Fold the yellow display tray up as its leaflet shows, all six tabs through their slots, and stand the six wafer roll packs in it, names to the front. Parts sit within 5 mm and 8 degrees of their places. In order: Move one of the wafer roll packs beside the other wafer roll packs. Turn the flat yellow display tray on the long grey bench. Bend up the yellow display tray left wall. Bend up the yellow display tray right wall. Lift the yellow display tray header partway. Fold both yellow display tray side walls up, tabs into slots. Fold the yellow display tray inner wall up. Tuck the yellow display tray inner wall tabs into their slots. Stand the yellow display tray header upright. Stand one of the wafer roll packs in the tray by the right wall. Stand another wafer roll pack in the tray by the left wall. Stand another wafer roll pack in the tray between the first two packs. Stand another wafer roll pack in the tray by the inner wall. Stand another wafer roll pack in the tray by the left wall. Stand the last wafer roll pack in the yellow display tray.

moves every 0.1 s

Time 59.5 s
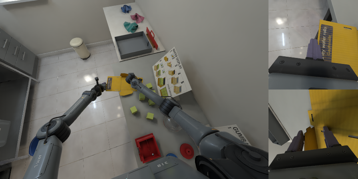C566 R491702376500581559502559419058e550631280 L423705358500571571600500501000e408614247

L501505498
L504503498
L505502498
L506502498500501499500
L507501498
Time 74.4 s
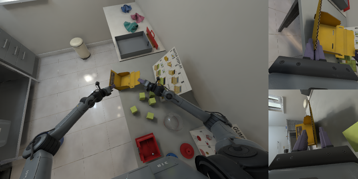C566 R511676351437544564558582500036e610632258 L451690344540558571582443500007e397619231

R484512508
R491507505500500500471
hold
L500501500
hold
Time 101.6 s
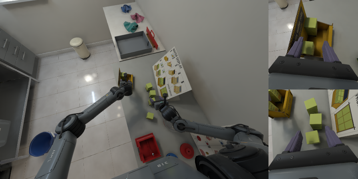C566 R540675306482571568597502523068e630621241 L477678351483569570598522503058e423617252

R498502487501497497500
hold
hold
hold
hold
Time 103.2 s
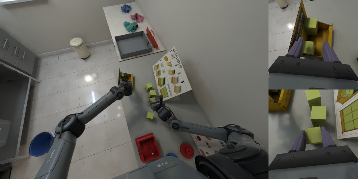C566 R538686310482571568597500526045e627625243 L477674350483569570598521504058e422617252

R499467501 L473461493502490491500e478511480
R499451500500501500500 L457478487503485487500
R498443501 L448490483503483485500
R495445506500502501500 L445494483504483484500
R482460519500503503500e481510525 L445497484504482484500
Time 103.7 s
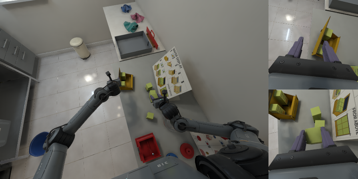C566 R537660311482571568597501525045e628621248 L455662343482570569595496530058e408624236

R468478531500504504500e467522525 L445498483504482485500
R460491540500505504500e456531518 L446498484504483485500
R458499541500505505500e450532512 L446498483504483484500e490513461
R458503540500505505500e448528512 L446498483504482484500e494513463
R459504540499505505500 L447499483504482485500e496511467
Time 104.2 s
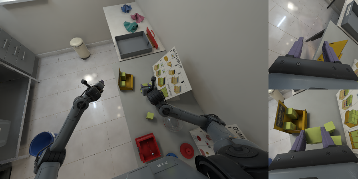C566 R519655329483570569598507516045e604636258 L428661335480570568577469555058e401631215

R458505540499505505500 L447498484504482485500e499509470
R458505539500505505500 L450498484504484486500e501508475
R459505540500505505500 L469499490503490492500e501505485
R458505541500505505500 Le500502496
R458504541500505505500
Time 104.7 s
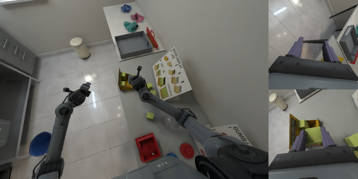C566 R493658353484570570598517506045e574641267 L405660327478571567552450569058e401634205

R462504538500505504500
R476503522
hold
hold
R500501500
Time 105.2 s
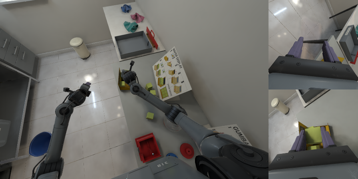C566 R482659363484569570598521501045e561639272 L405660327478571567552450569058e400634205

R499500501500500501500
hold
hold
hold
hold
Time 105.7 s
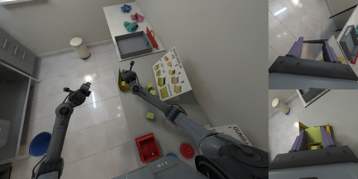C566 R482659363484569570598522501045e560639271 L405660327478571567552450569058e400634205

R499506499
R498512499
R497514499
R497513500
R498508500
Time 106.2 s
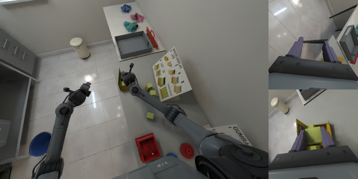C566 R481665363484569570598522501045e560639270 L405660327478571567552450569058e400634205

hold
hold
hold
R497510500
R495522500
R492529499
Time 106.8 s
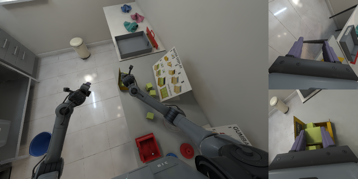C566 R480670363484569570598521501045e559640269 L405660327478571567552450569058e400634205

R491530499
R491527500
R492523500e487499496
R494516500e489499496
R496511499e494500499
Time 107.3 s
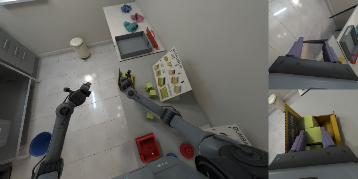C566 R475685363484569570598522501045e553640267 L405661327478571567552450569058e400634205

R498506500 L500500500
hold
hold
hold
R500500500500500500500
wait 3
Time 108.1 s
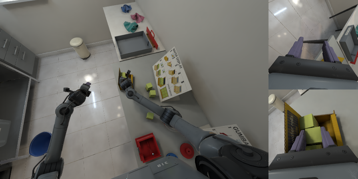C566 R475685363484569570598521501045e552640268 L405660327478571567552450569058e400634205

R500500500500500500513
hold
hold
hold
R500499500
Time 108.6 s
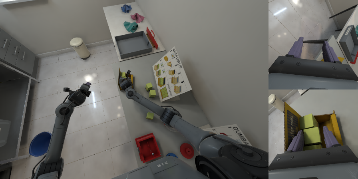C566 R475685363484569570598521501058e552640268 L405660327478571567552450569058e400634205

R501496500
R503490500
R505483500
R512482496500500500510
R529489483500500498500
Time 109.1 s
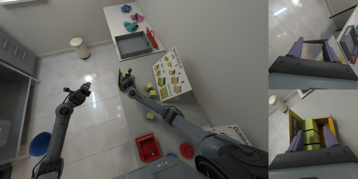C566 R479678361484569571598521501058e556640268 L405660327478570567552450569058e400634205

R544497472500500496500
R549501467500500495500e551507485
R548500468500499495500e550502486
R548499468500499495500e551497488
R549499468500500495500e551492490
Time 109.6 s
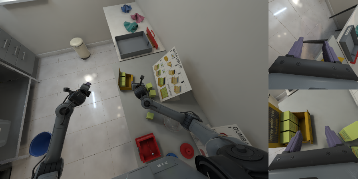C566 R506677344490570571599512502068e584643261 L405660327478571567552450569058e400634205

R549500468500500495500e550488492
R549500468500500495500e550483493
R549500469500500495500e548479494
R549499469500500494500e546476495
R549499468500499494500
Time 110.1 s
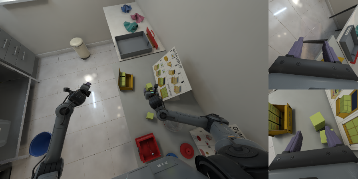C566 R532676326496570571600503503068e611633257 L405661327478571567552450569058e400634205

R542500473500500496500
R523501486
R506501497500500499500
hold
hold
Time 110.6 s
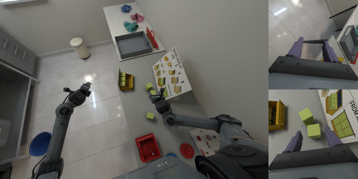C566 R541676321497571571600500503068e620626255 L405661327478571567552450569058e400634205

hold
R499516512
R499531523500500500470
R500527518
R500514508
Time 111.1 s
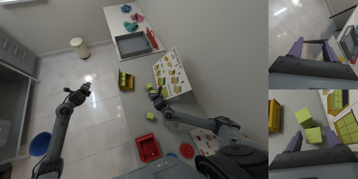C566 R541686328498571571600500503068e619629252 L405661327478571567552450569058e400634205

R500506502
R500502501
hold
hold
hold
R500495500
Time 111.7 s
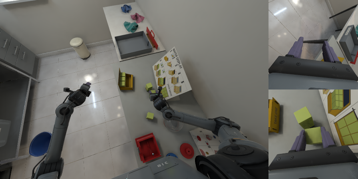C566 R541687328498571571600500503045e619629252 L405661327478571567552450569058e400634205

R500486500500500500490e502499500
R500468501
R500453500
R500446502
R497448504
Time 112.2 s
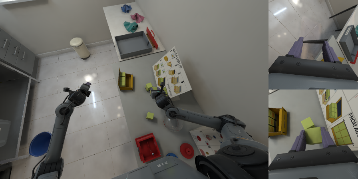C566 R540667328497571571600500503045e622624255 L405660327478571567552450569058e400634205

R485458513500501501500
R471472524500501502500
R462487533500500503500
R460497536500500504500
R459504535500500504500
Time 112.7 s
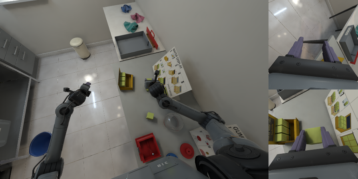C566 R525655342495571570600504502045e604635261 L405660327478571567552450569058e400634205

R459505536501500503500e449513517
R459505536501501503500
R458505535500501503500
R459505536500500503500
R459505536501500504500
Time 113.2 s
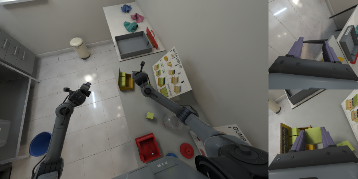C566 R504657359493571570600509501045e575639270 L405660327478571567552450569058e400634205

R459505536501500504500e450494513
R461504533500500503500e453490513
R476503520500500502500e472492508
R493501507
hold
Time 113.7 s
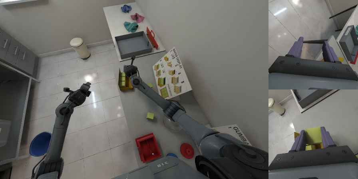C566 R487659375489570570599514501045e557636275 L405661327478571567552450569058e400634205

hold
R498520500
R497538500
R497543499
R498537500
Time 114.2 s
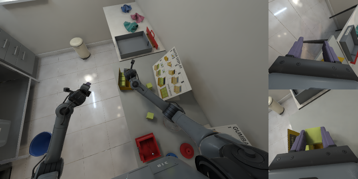C566 R486672375489570570599514501045e556637273 L405661327478571567552450569058e400634205

R499531501e493503494
R499526501e492502495
R499520500
R500514500
R500508500
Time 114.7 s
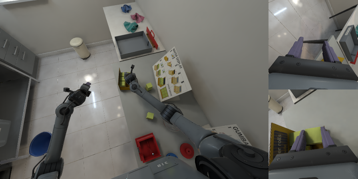C566 R485685375489570571599514501045e553638272 L405661327478571567552450569058e400634205

hold
hold
R500500500
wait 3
R500500500500500500510
R500500500500500500508
hold
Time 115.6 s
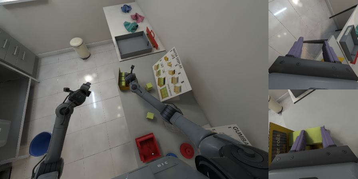C566 R485685375489570571599514501045e553637272 L405661327478571567552450569058e400634205

hold
hold
hold
R500499500
R500495499
R502490499
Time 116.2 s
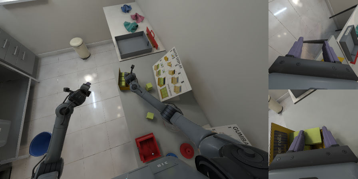C566 R485684375489570571599514501053e553638272 L405661327478571567552450569058e400634205

R503483500
R510482496500499499515
R526488483500495498500
R540497471500491497500
R546500467500490496500e549516466
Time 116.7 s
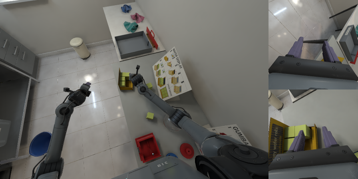C566 R498678366485570569599510510054e567642266 L405661327478571567552450569058e400634205

R545499469500491496500e545513463
R544498469501491496500e543509461
R545499468501490496500
R545499468501490497500
R545499468501490497500
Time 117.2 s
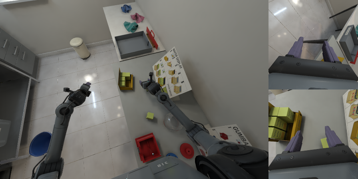C566 R523677349478570568596503528068e591646245 L405661327478571567552450569058e400634205

R545499468501491496500e532495458
R537499474500492497500
R519500486
R505500497500499500500
hold
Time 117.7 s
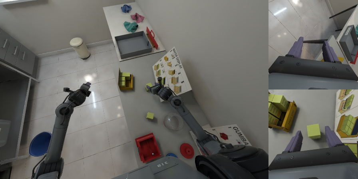C566 R535676340474571566593500537068e602644231 L405660327478571567552450569058e400634205

hold
R496517511
R492531521500500500470
R493526517
R496513508
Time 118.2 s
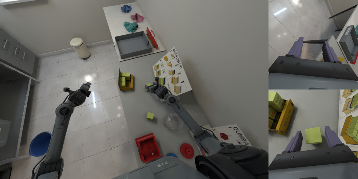C566 R533686346474571566593500537063e600644236 L405660327478570567552450569058e400634205

R499506502
hold
R500501501
hold
hold
R500495500500500500490e497501498
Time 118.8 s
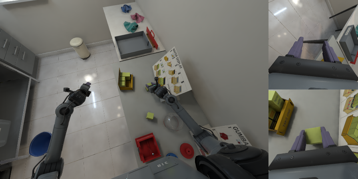C566 R533686346474571566593500537045e599644237 L405660327478571567552450569058e400634205

R496489501
R478481503500505502500
R458474506499510503500
R447471507498512504500
R447471507499512505500e478495547
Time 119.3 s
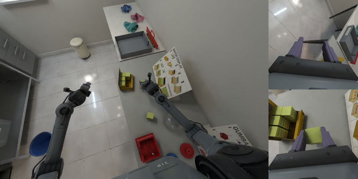C566 R514674349480571567597506523045e590646245 L405661327478571567552450569058e400634205

R449472506499512505500e480488554
R450473507500512504500e473484556
R448472507500512504500
R451474505500511504500
R471484504500507503500
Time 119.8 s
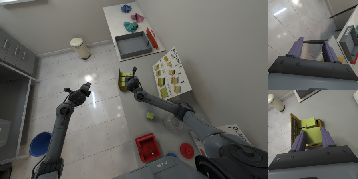C566 R488660352489570571599513502045e574637274 L405661327478570567552450569058e400634204

R491495501
hold
hold
R498518500
R496537499
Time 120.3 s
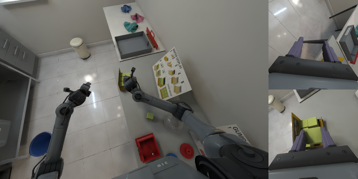C566 R487662352489570571599514501045e571637274 L405661327478570567552450569058e400634204

R497543497
R498537498e493509486
R499532498
R499527498
R499520499
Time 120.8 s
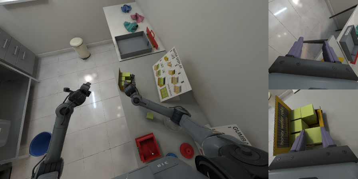C566 R486683351489570571599514501045e568641268 L405661327478571567552450569058e400634205

R499513500
R500507500
hold
hold
R500500500
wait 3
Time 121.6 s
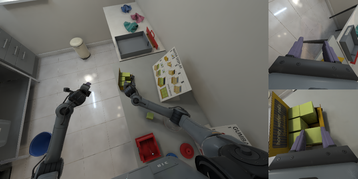C566 R485685351489570571599514501045e568641268 L405661327478571567552450569058e400634205

R500500500500500500510 L524503489497506503510
R500500500500500500508 L549506479495512506500
R502497499 L559508474494514507500
R502492500 L557507474494515507500
R502485501 L557507475495515506500
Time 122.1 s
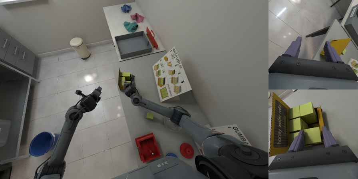C566 R486684351489570571599514501053e568641268 L428663317484574565570462560068e402636202

R507480502500499499500 L557508476495515506500
R525481508500495494500 L557508475495515506500
R545485514501490488500 L557507476496515506500
R555487517502487485500e540498492 L558507476496515506500
R555487517502487485500e536499488 L558507475496515506500
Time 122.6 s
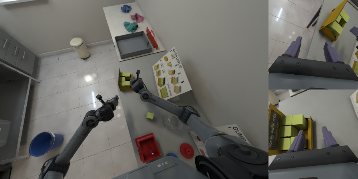C566 R503674356491570571599499514053e582639268 L460667304493578562588476540068e405637205

R554487517501487485500e532498487 L557507474497516506500
R554487517501487485500 L557507475497516506500
R554487517501487485500e530492493 L557507475497516505500
R555487517501487485500e529490496 L558508474497516505500
R555486518501487485500e529486500 L557507475497515506500
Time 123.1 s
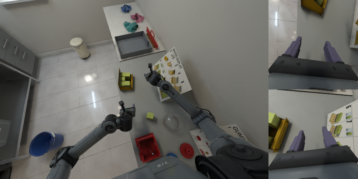C566 R532667366494570571588470537053e600636263 L492671290502581559598488513068e414639216

R554487517501487485500 L557507475498515505500
R555486517501487485500 L558507475498516505500
R550488515500488486500 L556507475498517505500
R531493509499492491500 L557507474499516505500
R510498503e502498500 L552506476499515504500
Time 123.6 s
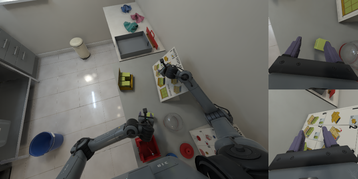C566 R558661374496571570568450554053e613627265 L523675276511583554599498483068e434641226

R499501500500500500500e498502498 L531504485499509502500
L510502494
L500500500500501500500
hold
L500503501
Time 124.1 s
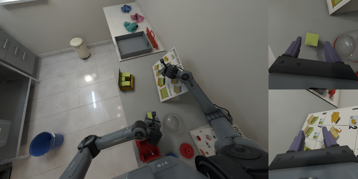C566 R558661374496571570568450554053e612628264 L532676272514584553597500474068e440641228

L501519508
L502533515500500500470e493483529
L501528515e495486522
L500515507e498492511
R500500499 L500506502
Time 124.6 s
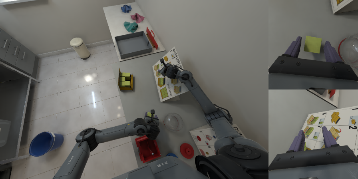C566 R558661374496571570568450554053e612628264 L532687277513584553597500475064e438635238

L500502501
hold
hold
hold
L500495500
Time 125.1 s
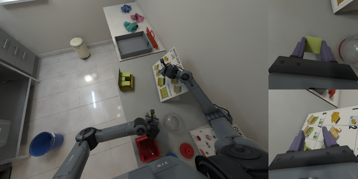C566 R558661374496571570568450554053e612628264 L532688277514584553597500474045e438635239

L501486500500501500490
L501468500
L499452502500499500500
L493452513500497501500
L487460526500497502500
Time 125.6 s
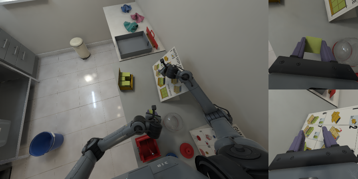C566 R558661374496571570568450554053e612628265 L531670280513584552597500475045e445644225

L480474539500496503500
L475487547501495503500
L473494551501495503500
L472497552501495502500
L473498550501495502500
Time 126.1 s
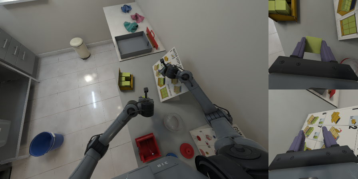C566 R558661374496571570568450554053e612628264 L518662304505585553598505483045e450642228

L473498551501496502500
L474498551500496502500
L473497551500495503500
L473497550501495503500
L473498551501495502500e490476528
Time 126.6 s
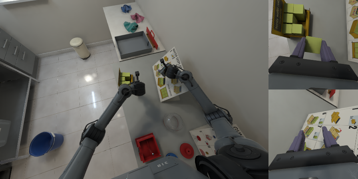C566 R558661374496571570568450554053e612628264 L501661335495584554599510493045e446632244

L473498550501496502500
L474498550501496502500
L473498551501495502500
L475498547501496502500
L485498528501498502500
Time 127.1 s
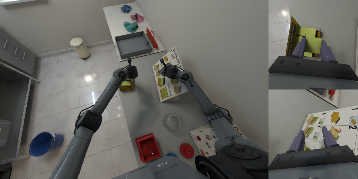C566 R558661374496571571568450554053e612628264 L487660361487584553599514501045e445615259

L495499509501499501500
hold
hold
L500504500
L500508500
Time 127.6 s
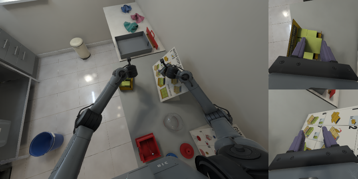C566 R558661374496571570568450554053e612628264 L487661362487583554599515502045e445614260

L500512500
L499512500
L499508500
hold
hold
hold
